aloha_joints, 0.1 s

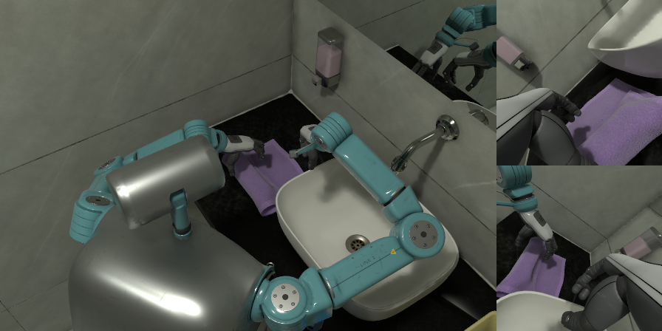R joints 115 43 -69 111 -95 81 -147, 541 -118 243, 0 0 -100, 81 59 0, 30, tips 15 24 124, 21 69 125, 4 70 126. L joints 68 33 -46 115 46 -79 26, 577 89 87, 13 -9 -99, -82 55 -15, 86, tips 15 4 124, 21 -97 125, 4 -97 125. Torso joints 145. Base. Camera -313 -422 1235, 58 33 -75, 45 -89 -4
[1.190, 0.571, -0.797, 2.015, 0.796, -1.376, 0.452, 0.89, 0.015, 0.004, 0.124, 0.021, -0.097, 0.125, 0.004, -0.097, 0.125, 2.005, 0.748, -1.211, 1.929, -1.660, 1.412, -2.563, 0.32, 0.015, 0.024, 0.124, 0.021, 0.069, 0.125, 0.004, 0.070, 0.126, 0.145, 0.000, 0.000, 0.000]

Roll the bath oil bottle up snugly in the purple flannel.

[1.140, 0.585, -0.798, 2.028, 0.752, -1.313, 0.449, 0.80, 0.015, -0.001, 0.124, 0.021, -0.092, 0.125, 0.004, -0.092, 0.125, 2.005, 0.746, -1.212, 1.928, -1.661, 1.413, -2.561, 0.32, 0.015, 0.023, 0.124, 0.021, 0.070, 0.125, 0.004, 0.070, 0.126, 0.145, 0.000, 0.000, 0.000]
